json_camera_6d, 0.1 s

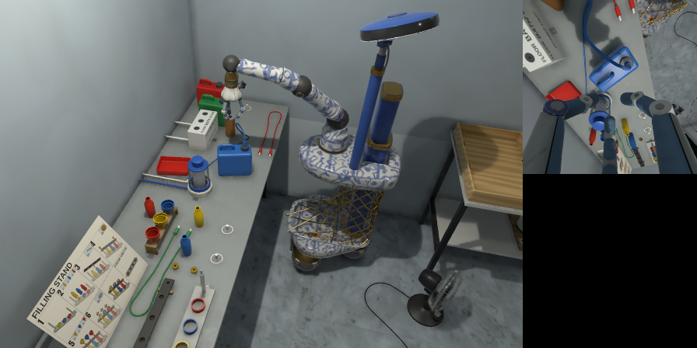R -138 -273 1877, -4 77 63, 43 59 -68, 37, tips 0 -26 147, 23 13 147, -23 13 147. Base. Camera 1415, 3 -73 -68
{"arm": {"position": [-0.138, -0.273, 1.877], "rotation": [0.900, -0.245, 0.361, 0.434, 0.587, -0.683], "gripper": 0.037, "thumb": [0.000, -0.026, 0.147], "index": [0.023, 0.013, 0.147], "middle": [-0.023, 0.013, 0.147]}, "base": [0.000, 0.000, 0.000]}

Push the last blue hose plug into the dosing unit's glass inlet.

{"arm": {"position": [-0.148, -0.282, 1.885], "rotation": [0.686, -0.392, 0.613, 0.724, 0.450, -0.523], "gripper": 0.037, "thumb": [0.000, -0.026, 0.147], "index": [0.023, 0.013, 0.147], "middle": [-0.024, 0.014, 0.147]}, "base": [0.000, 0.000, 0.000]}
